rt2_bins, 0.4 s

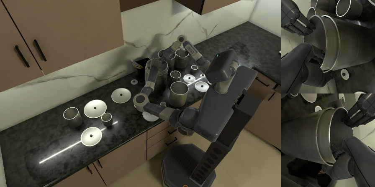R 596 -325 263, 48 -13 -87, 2 99 -14, 18, tips 15 40 124, 23 74 128, 4 73 130, -13 74 125, -27 54 109. L 583 -116 264, 47 17 -87, -10 99 14, 18, tips 15 -40 123, 20 -74 129, 4 -72 129, -13 -74 125, -28 -54 109. Base. Camera -72 763 1321, 42 -48 -77, -77 -64 -2

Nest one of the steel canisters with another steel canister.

0 128 128 118 128 128 128 195 128 119 129 126 131 127 128 131 124 128 131 126 128 138 128 129 129 118 128 128 128 203 127 137 129 128 127 125 128 125 126 129 124 127 129 117 128 128 128 128
